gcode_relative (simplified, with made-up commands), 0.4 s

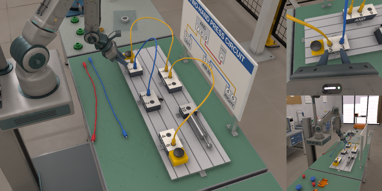R 462 148 879, 61 -7 -79, -11 -99 0, 38. Camera 132 -1070 1928, 23 66 -72, 94 -33 0

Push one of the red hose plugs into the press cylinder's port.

G91 G1 X-26.0 Y-46.7 Z-5.9 A1.3 B14.1 C8.3 S37.6
